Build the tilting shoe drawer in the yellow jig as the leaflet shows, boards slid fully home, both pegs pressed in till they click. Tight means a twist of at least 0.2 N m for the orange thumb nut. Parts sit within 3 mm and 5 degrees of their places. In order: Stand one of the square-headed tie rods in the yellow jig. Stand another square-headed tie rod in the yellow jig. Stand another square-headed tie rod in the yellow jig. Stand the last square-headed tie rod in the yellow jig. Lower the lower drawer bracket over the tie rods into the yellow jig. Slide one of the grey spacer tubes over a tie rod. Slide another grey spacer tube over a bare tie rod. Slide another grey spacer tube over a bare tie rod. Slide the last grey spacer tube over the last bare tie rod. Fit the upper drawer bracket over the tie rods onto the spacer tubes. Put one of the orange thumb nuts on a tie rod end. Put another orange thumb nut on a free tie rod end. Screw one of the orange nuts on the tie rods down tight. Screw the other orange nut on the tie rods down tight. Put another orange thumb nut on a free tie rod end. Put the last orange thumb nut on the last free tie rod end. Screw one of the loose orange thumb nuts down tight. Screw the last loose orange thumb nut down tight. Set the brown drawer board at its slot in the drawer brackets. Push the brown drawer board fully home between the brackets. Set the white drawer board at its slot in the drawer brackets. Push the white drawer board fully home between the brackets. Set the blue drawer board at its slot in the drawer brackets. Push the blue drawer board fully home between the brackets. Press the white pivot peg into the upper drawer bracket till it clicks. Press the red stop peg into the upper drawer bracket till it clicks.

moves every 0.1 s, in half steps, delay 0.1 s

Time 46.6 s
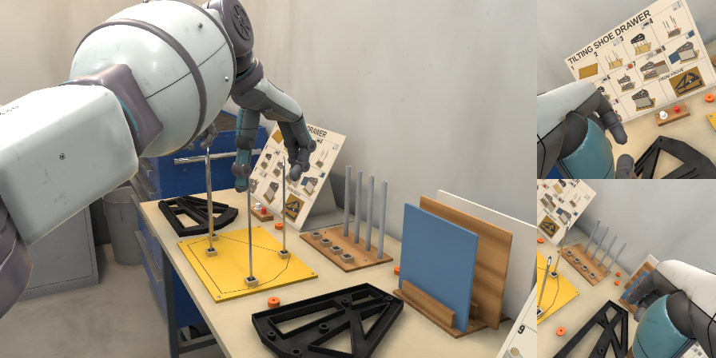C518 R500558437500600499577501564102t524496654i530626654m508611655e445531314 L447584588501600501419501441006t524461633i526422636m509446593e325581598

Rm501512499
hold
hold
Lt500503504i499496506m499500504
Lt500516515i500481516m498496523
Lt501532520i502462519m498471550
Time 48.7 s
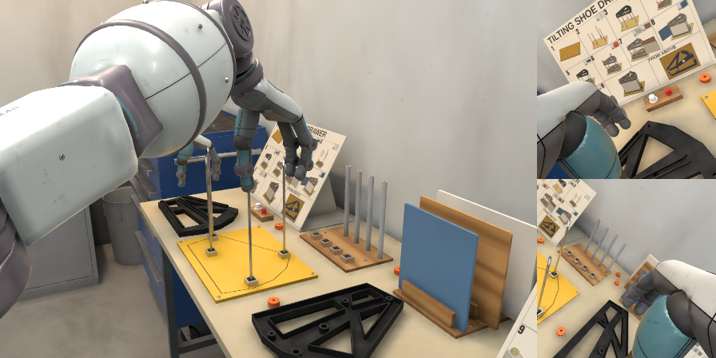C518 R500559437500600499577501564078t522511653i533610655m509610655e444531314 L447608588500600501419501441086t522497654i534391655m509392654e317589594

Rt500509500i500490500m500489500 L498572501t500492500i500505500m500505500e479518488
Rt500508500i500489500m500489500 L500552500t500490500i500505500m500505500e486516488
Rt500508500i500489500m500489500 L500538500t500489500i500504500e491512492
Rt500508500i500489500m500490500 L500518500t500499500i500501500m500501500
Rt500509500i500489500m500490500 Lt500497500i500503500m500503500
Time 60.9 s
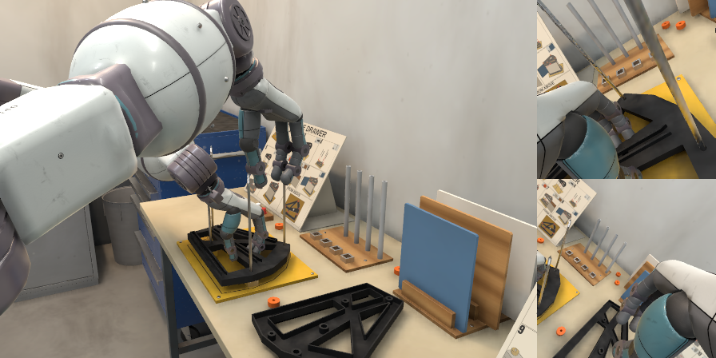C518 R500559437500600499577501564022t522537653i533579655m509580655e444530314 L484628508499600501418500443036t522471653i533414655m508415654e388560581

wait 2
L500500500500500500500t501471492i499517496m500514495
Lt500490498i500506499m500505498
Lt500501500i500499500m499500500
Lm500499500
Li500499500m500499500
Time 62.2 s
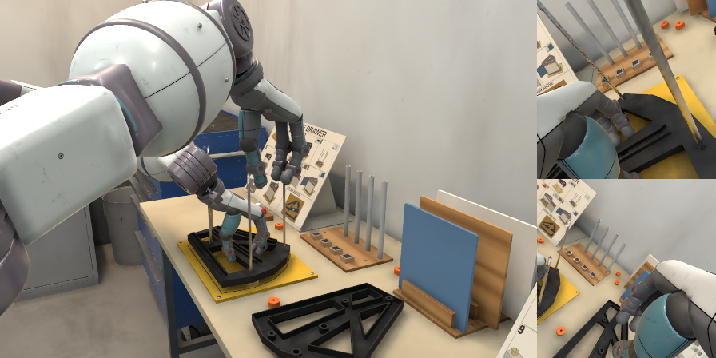C518 R500559437500600499577501564022t522537653i533579655m509580655e444530314 L484628508500600501418500443051t521478653i534406655m508408655e388561581

R512506511502502499500 L500484500
R524514522503504501500 L500464500t500499500
R537522537504506501500 L503442501e505470509
R550526545504508501500 L501426502t500498500i500503500m500502500e505460511
R562532558506512500500 L499406509500502500500t500495500i500507500m500506500e502450518
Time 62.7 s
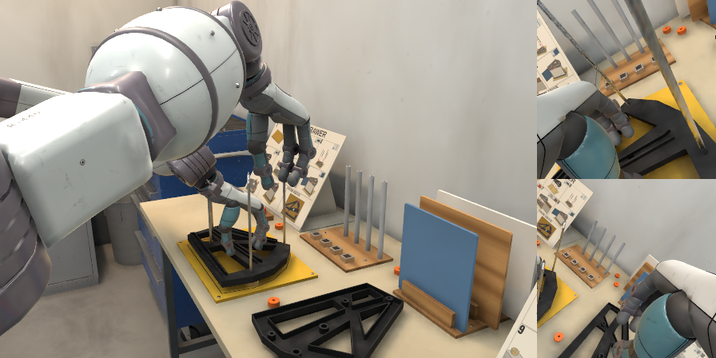C518 R504561441499600501578500562022t522537653i533579655m509580655e448532317 L484622508500600501418500443051t522478653i534407655m509407655e388558582

R573536565509514501500 L493396519500506500500t500492500i500510500m500509500e491446526
R577542572509514501500 L490390528500508500500t500490500i500507500m500510500e483442533
R578540574510514499500 L489386533500508500500t500490500i500507500m500506500e479440532
R578542576510514499500 L488388535499510503500t500497500m500505500e475440533
R580540574510514499500 L487390538499510503500t500497500e472440532
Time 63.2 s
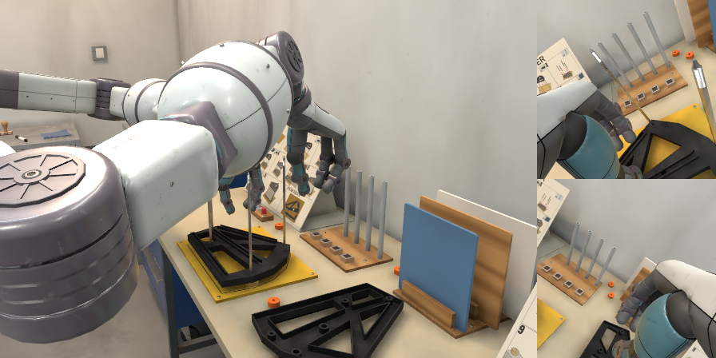C518 R521570458497600508584498554022t522537653i533579655m509580655e459540334 L482597513501600501415501447029t522467653i534417655m509418655e385545589

R580542574508514500500 L480396548500510500500t500498499i500504499m500503499e459444538
R580542574508514500500 L474402558500508500500t501488497i499507498m500507498e448448541
R578542574510514499500 L466416573498508501500t499499500i500500499m500501500e431456547
R578540574510514497500 L459430584498510501500t500496499i500501499m500502499
R580540574510514497500 L452448593500510500500t499504502i500496501m500496501
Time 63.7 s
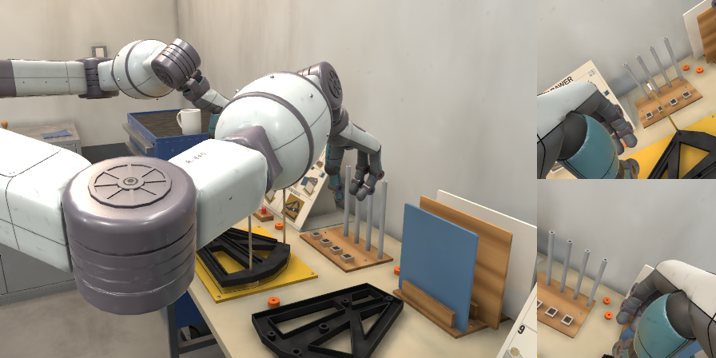C518 R541580477497599516590496543022t522537653i533579655m509580655e468547354 L477571526500600501411501454014t522459652i533425654m509424654e374531598

R580540575510516499500 L449462598500508500500i500498501
R580540575510516499500e521520594 L449476604500506500500e390486545
R578542574510514499500e517516595 L447486605498506501500t500501500e387486540
R570546570508512498500e513516594 L445488605498506501500e385490534
R557550568508512498500e505520591 L442488604500508500500e386494525
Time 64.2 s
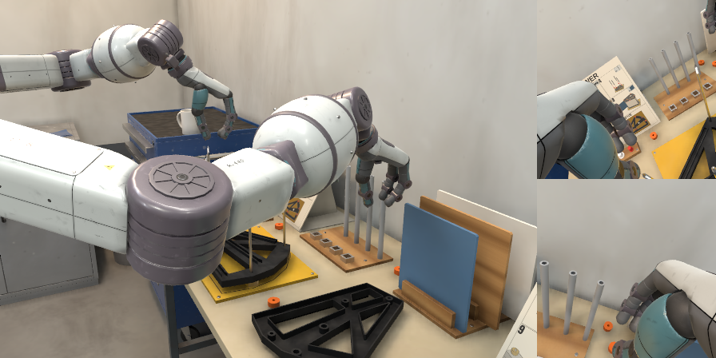C518 R560591496498597524595494532022t522537653i533579655m509580655e473553378 L464563550501600501408501460022t521463654i533421655m509420654e348527609

R533558559e501522571 L439488601500510500500e385494521
R514556546503504497500 L434488596500512500500e381492516
R501548529501502497500 L426490586498516501500e379492509
R498534520 L423488575500518500500e382490504
R497514511 L427488561500520500500e393488498
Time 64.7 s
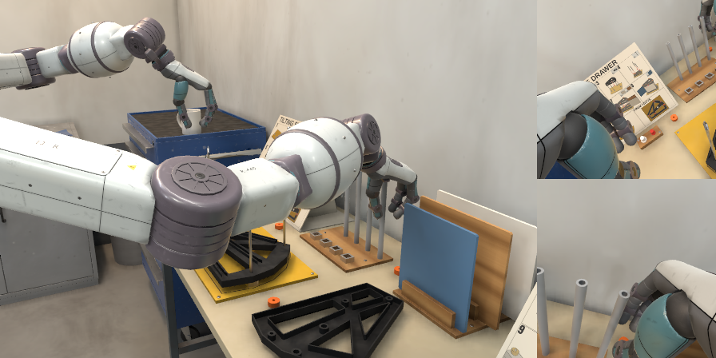C518 R567605510499596527596493526022t522537653i533579655m509580655e474558394 L448560575500600501405501469022t521463653i533421655m509420655e318526614

L435500546498518501500
L451494532498516501500
L465500522498510501500
L482498510500506500500
L495498504
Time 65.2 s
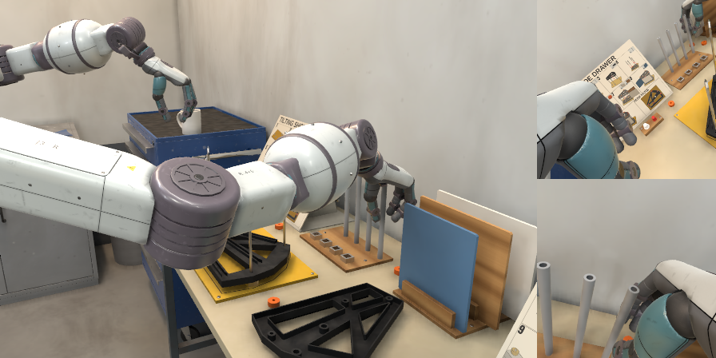C518 R567606511500596527596492526022t522537653i533579655m509580655e473559395 L433558586501600501401501483022t521463653i533421655m509420655e297524613

L500500500
hold
hold
R499510504
R500520506
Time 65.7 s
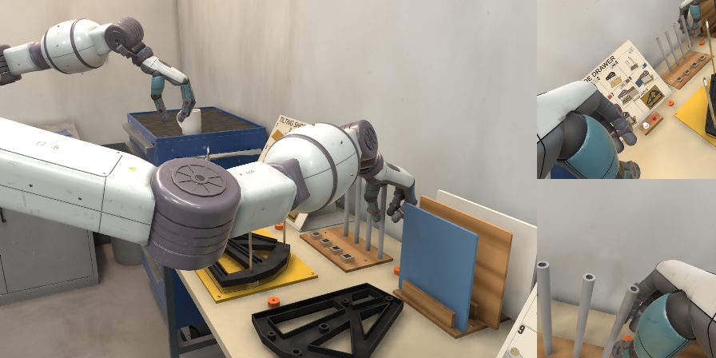C518 R567606511500596527596492526022t522537653i533579655m509580655e473559395 L432558586501600501401501484022t521463653i533421655m509420655e296523612

R499528509
R500526508
R499526511
R497526511
R497524509
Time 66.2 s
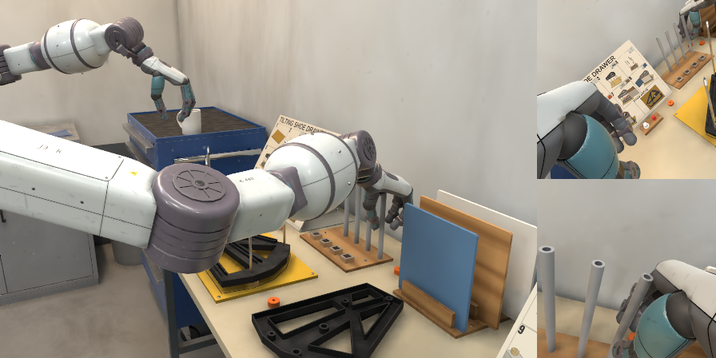C518 R567613513500596528596492526022t522537653i533579655m509580655e472561398 L432558586501600501401501484022t521463653i533421655m509420655e296523612

R498522507
R501514504
hold
hold
Rt499502500i500498500m500498500
Rt499505500i500494500m500494500
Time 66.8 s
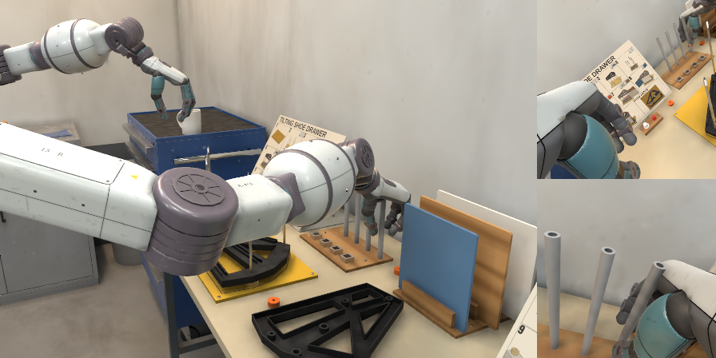C518 R567616515500596527596492526022t522537653i533579655m509580655e472563400 L432558586501600501401501484022t521463653i533421655m509420655e296523612

Rt500505500
Rt500505500i500494500m500494500
Rt500505500i500494500m500494500
Rt500505500i500494500m500494500
Rt500505500i500494500m500494500
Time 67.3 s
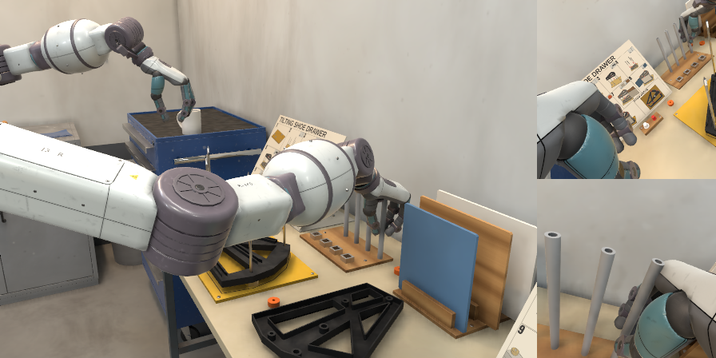C518 R567616515500596527596492526006t521544654i534571655m509571655e472563400 L432558586501600501401501484022t521463653i533421655m509420655e296523612

Rt500502499i500498499m500499499
Rt501505498i499497498m500499498
hold
Rm500498499
Rt501505499i500496499
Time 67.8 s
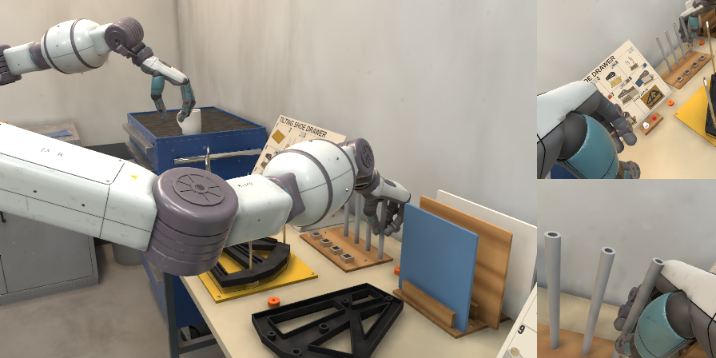C518 R567616515500596527596492526003t521545653i534569655m509568654e472563400 L432558586501600501401501484022t521463653i533421655m509420655e296523612

Rt501506499
hold
hold
hold
R500484500
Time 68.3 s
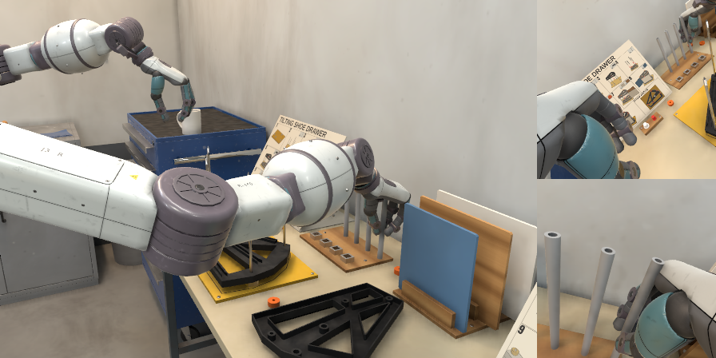C518 R567616515500596527596492526002t521546653i535569655m509568654e472563400 L432558586501600501401501484022t521463653i533421655m509420655e296523612

R500466500
R500444500
R499434498
R495424497e512466486
R486422496500498500500e512464479
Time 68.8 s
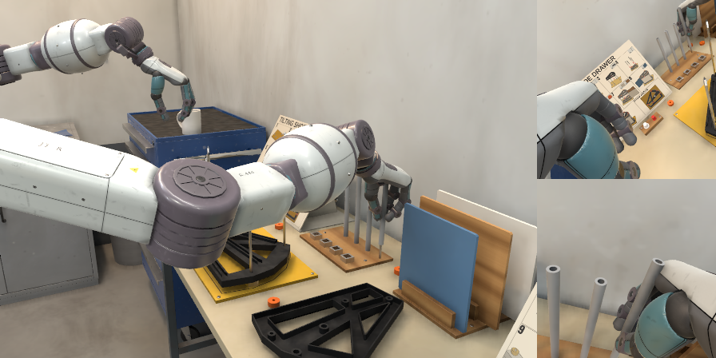C518 R567605514500596528596492526002t521546653i535569655m509568654e473560399 L432558586501600501401501484022t521463653i533421655m509420655e296523612

R467426489500494500500e507470462
R448430481500488500500
R428436472500486500500t502506498
R415442468501484502500t502507498i498495499
R408444468499482503500i498495498m500497499e493488425
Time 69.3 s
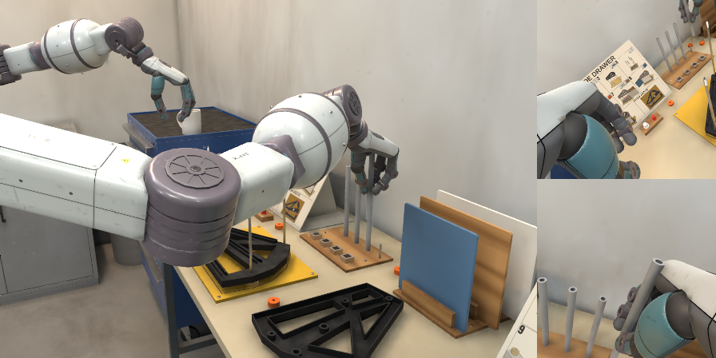C518 R555587510500596528594491533002t521546653i535569655m509568654e474554388 L432558586501600501401501484022t521463653i533421655m509420655e296523612

R408444468499480503500e494480427
R408444468499480503500e493478431
R410444465501482502500e490480436
R410442465501482504500e488480441
R410444467499480504500e489476445
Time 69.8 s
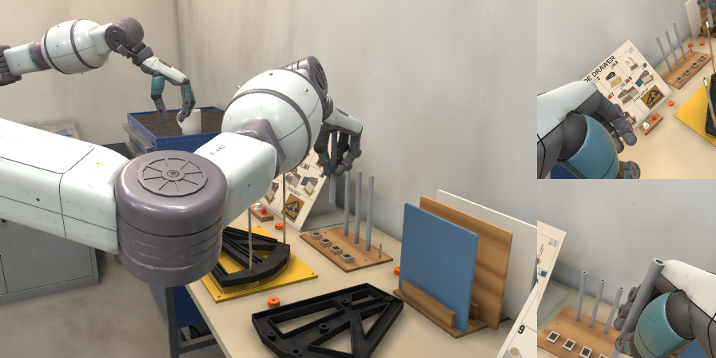C518 R532573501496596527588491547002t521546653i534569655m509568654e472550370 L432558586501600501401501484022t521463653i533421655m509420655e296524612

R408444468499480503500
R408446468499482503500
R409442470501482502500
R408444468499482503500
R413444469499482503500e487474460
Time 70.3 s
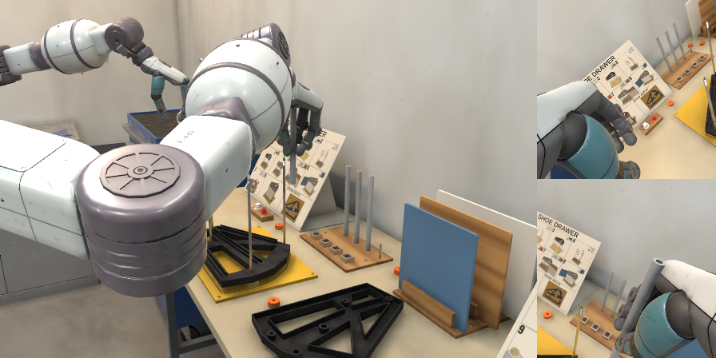C518 R509559493491596526580491560002t521546653i534569655m509568654e469545356 L432558586501600501401501484022t521463653i533421655m509420655e296524612

R418448471499482503500e488472462
R430454476501484502500
R439466479501486504500
R455482485
R469496489499494503500
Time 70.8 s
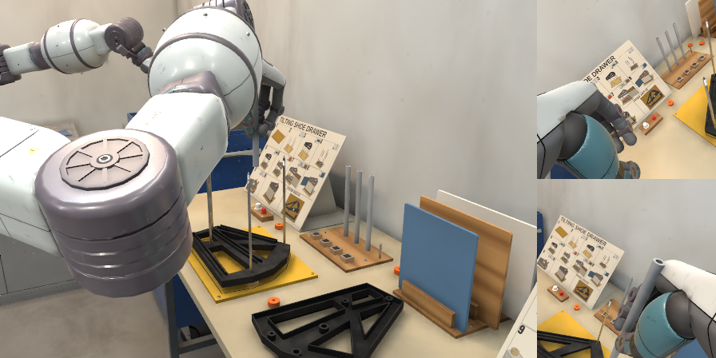C518 R491548486488596525572491569002t521546653i534569655m509568654e466540347 L432558586501600501401501484022t521463653i533421655m509420655e296523612

R486504494m500498500
Rt502505499i499496499m500499500
hold
Rt502505498
hold
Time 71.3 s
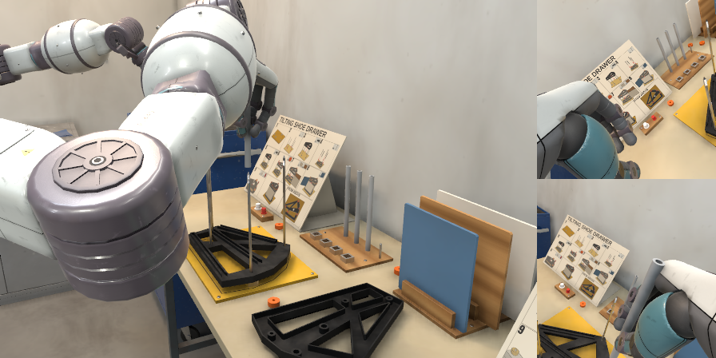C518 R488548485486596524570492571002t522546653i534569655m509568655e466539346 L432558586501600501401501484022t521463653i533421655m509420655e296523612

R500502500502500499500
R499506498503500497500
R498510494503500497500
R497512497
R499512498
R500514500
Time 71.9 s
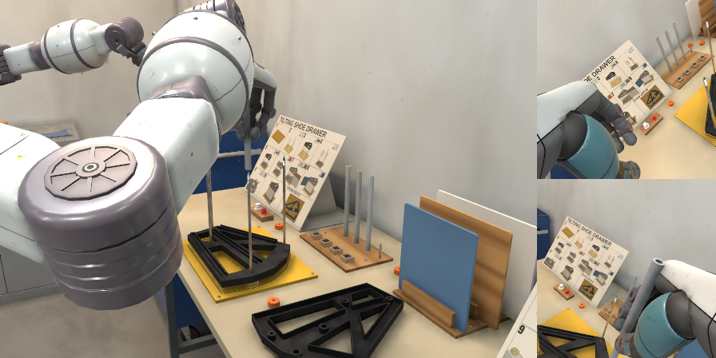C518 R488550484488596526570490570002t522546653i534569655m509568655e464541344 L432558586501600501401501484022t521463653i533421655m509420655e296523612

R501514502
R499512504497500499500
R498510507495500497500
R496508508495500497500
R494508508495500497500
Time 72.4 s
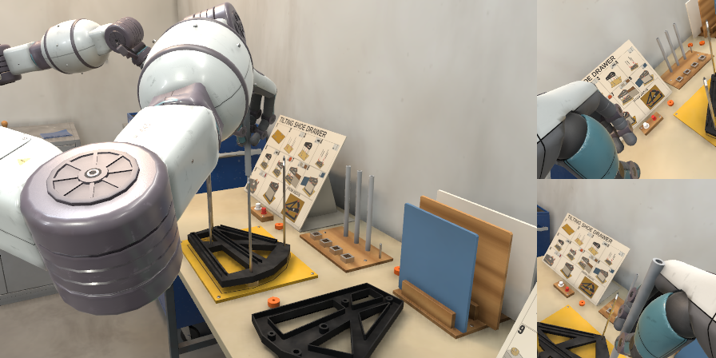C518 R488553485489596524570491571002t522546653i534569655m509568655e465542345 L432558586501600501401501484022t521463653i533421655m509420655e296523612

R496508508495500497500
R497510505495500497500
R499512503
R500512500
R500512500
